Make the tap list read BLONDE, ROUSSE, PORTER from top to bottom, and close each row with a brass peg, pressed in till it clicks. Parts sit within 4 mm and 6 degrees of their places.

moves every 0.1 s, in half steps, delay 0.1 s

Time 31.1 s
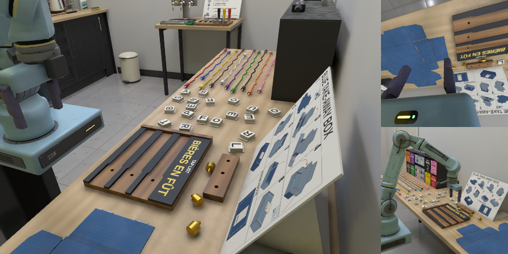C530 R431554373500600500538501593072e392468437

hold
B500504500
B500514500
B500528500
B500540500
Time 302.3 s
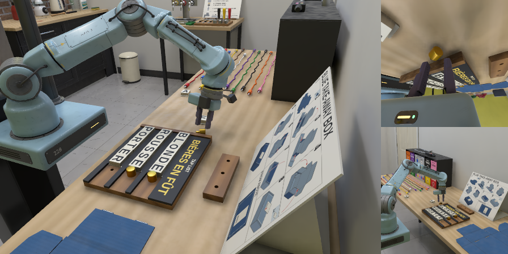C530 R508607441478595480570501428030e454531492

R497496497491536511500
R499496499491536511500
R499498499493534513500
R497498497493534513500
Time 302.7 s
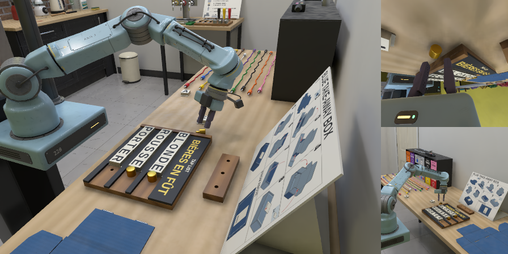C530 R508606441464592482548501412030e458537488

R496496499494534514500
R497496500494536514500
R499496499496536513500
R499496499497534514500
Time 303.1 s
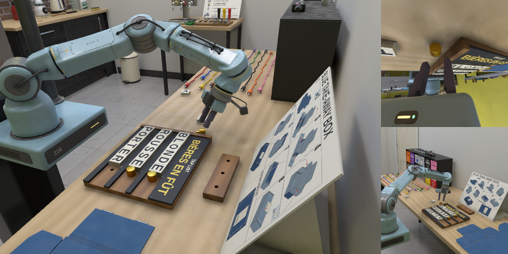C530 R507606440453587487526500404030e460541483

R497496500498532513500
R499500501500528511500
R499498501500522508500
R500498500500512506500
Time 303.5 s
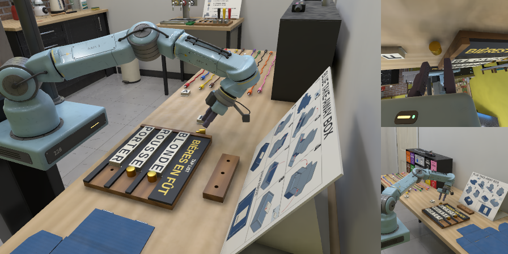C530 R507605440442582500500500400030e464546473

hold
hold
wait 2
R500500500500502500500
hold
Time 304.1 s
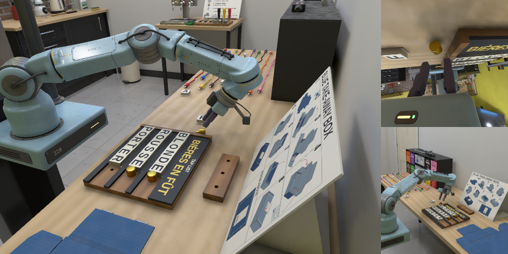C530 R507605440441581502497500400030e464546472

hold
R500520500
R500538500500502500500
R500542500
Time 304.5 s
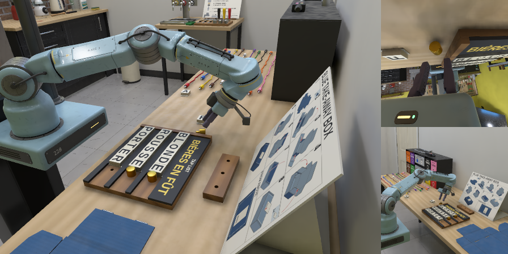C530 R507608440441581502496500400030e464549472

R500534500
R500522500
R500510500
hold
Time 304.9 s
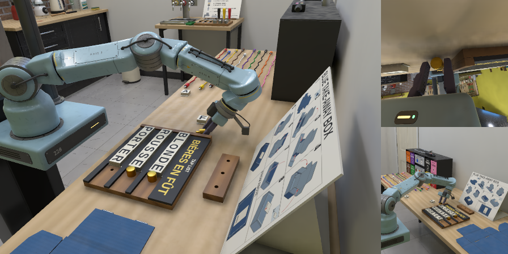C530 R507614440441581503495500400030e465552472

hold
R500500500500500500470
hold
hold
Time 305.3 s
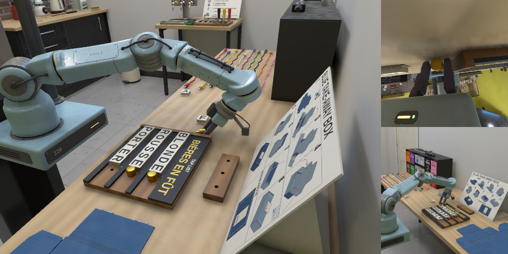C530 R507614440441581503495500400024e465552472

hold
hold
hold
hold
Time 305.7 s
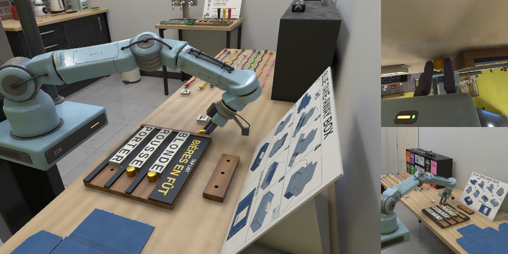C530 R507614440441581503495500400022e465552472

hold
R500482500500498497500
R499464499502496493500e491470520
R490454490500488483500e484452544
R479458478501480475500
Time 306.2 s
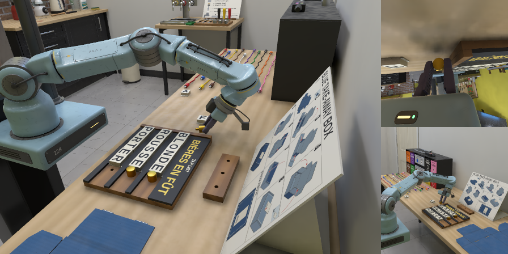C530 R506608439446584501499500400022e463546477

R469466471502476470500
R463474464502476470500
R458484462502476470500
R458490462505476470500
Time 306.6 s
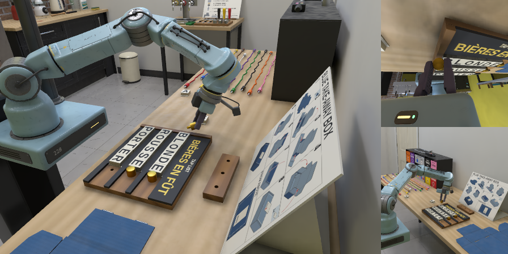C530 R499603433464593495515500401022e458535486

R458494462508478470500
R458496462509478472500
R457496464509476472500
R457498464509476472500e479444476
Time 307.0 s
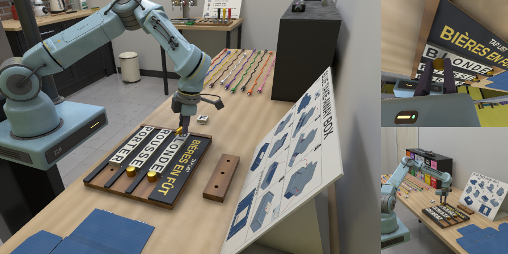C530 R489602424490599497535500406022e450519489

R457498464512476472500e481442460
R458498465513476473500
R457496464515478475500
R455494465516476473500
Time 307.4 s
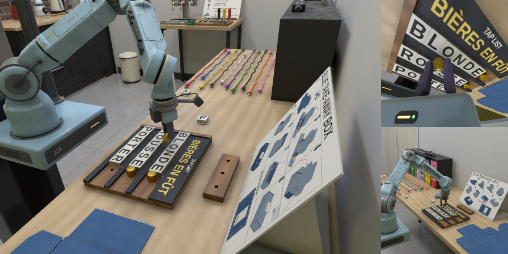C530 R480601417508600504549500413022e447509481

R455494465517476475500
R455494465519476476500
R457496467519476476500
R455494465520476478500
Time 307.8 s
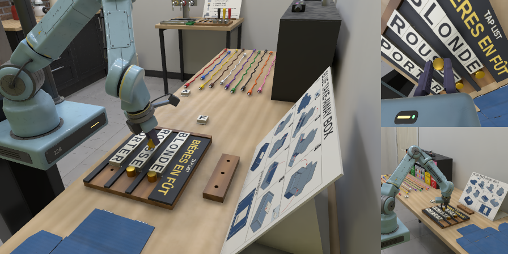C530 R471600410524595520564500423022e442498461

R454494467522476479500
R454494467522476479500
R451494466523476481500
R453496468524476482500
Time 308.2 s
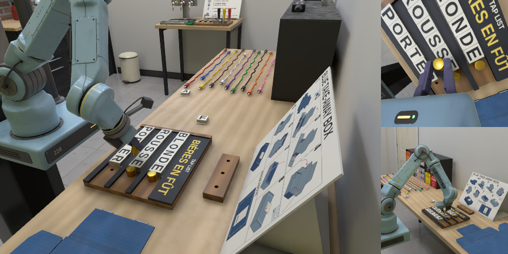C530 R459599402534584543578500437022e434494433

R451498466524476482500
R451500466526476484500
R453504468527478485500
R457508469526478486500
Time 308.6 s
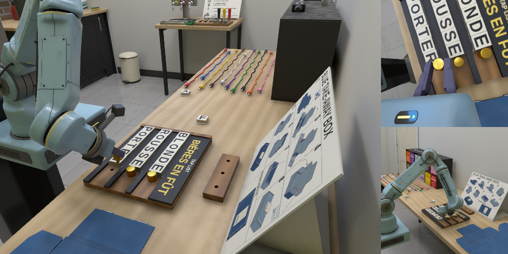C530 R448599395535568564588500452022e428498412

R465512478521482491500
R478516485516486493500
R489514494510492496500
R496508499504496499500
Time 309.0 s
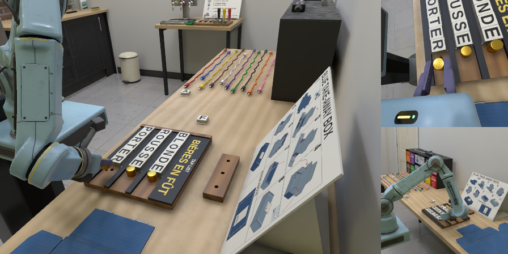C530 R443602392531558575592500462022e425504401

hold
hold
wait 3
R505506514
R509510527e518502519
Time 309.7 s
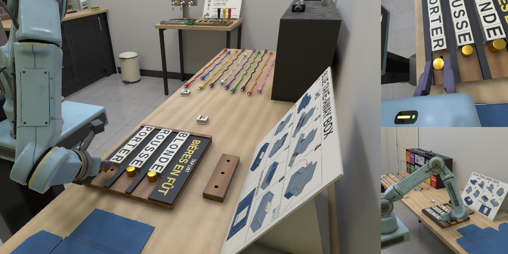C530 R443602392531557576593500463022e425505400

R511510529
R507506521
R503504511
R501504504
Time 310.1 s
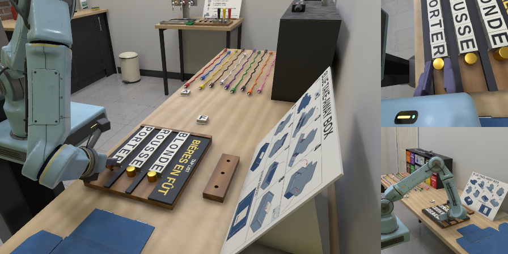C530 R445604397531557576593500463022e428506403

R500508500
R500512500
hold
hold
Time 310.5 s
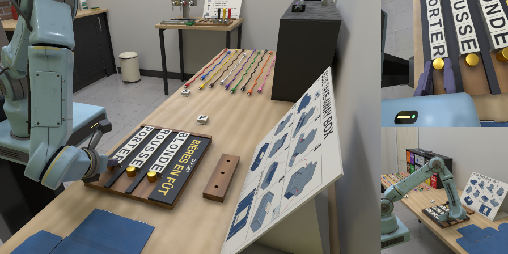C530 R445606398531557576593500463022e429507402

hold
R501510501
R501518501
R501520501
R503520503497500500500
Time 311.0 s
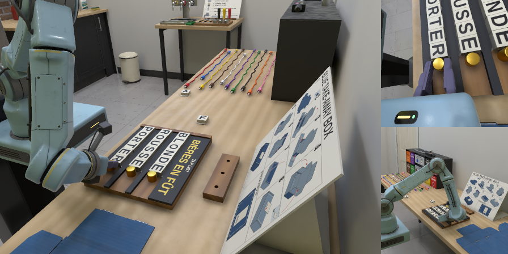C530 R445607398531557577593500463022e429508401

R503520503
hold
hold
R501506501
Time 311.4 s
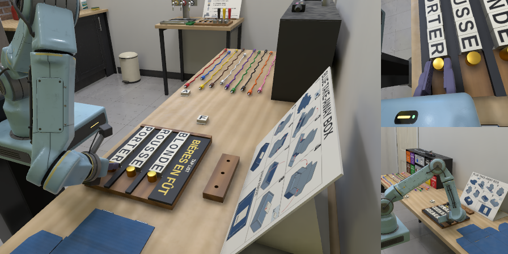C530 R445608398531557576593500463022e430509401

R500500500497500500510
R500500500497500500508
hold
R500500500
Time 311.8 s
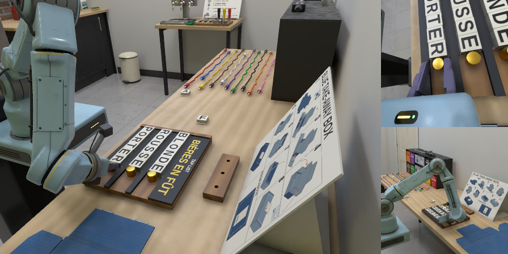C530 R445608398531558576593500462030e430508401

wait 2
R503482500
R503460497
R497432491
R492416483501500499520
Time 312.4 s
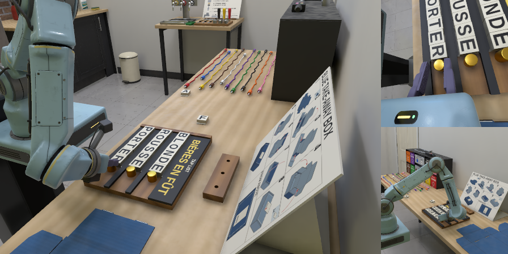C530 R445604397530558575593500463030e428505403

R486410471
R484416463
R484428463
R485442467500500500500
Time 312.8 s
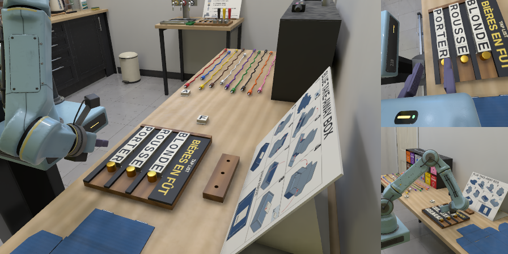C530 R442583391531558576593500462050e416492406

R491460476
R496478487
R500490494
hold
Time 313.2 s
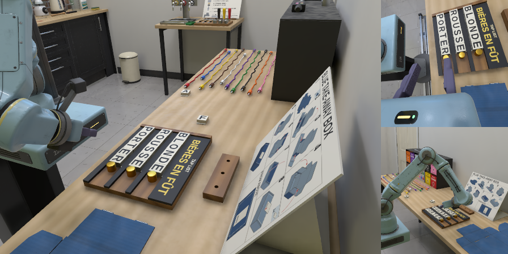C530 R440576386531558576593500462050e413490406

hold
hold
hold
hold
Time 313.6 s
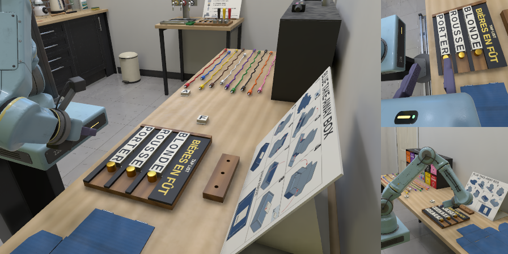C530 R440576386531558576593500463050e412490406

hold
hold
hold
hold
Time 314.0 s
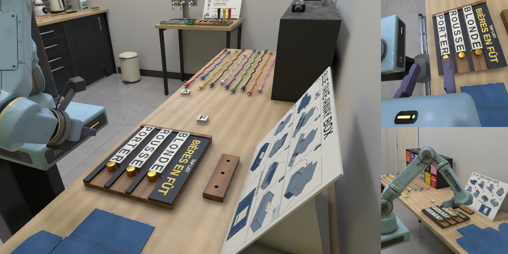C530 R440576386531558576593500463050e412490406

done
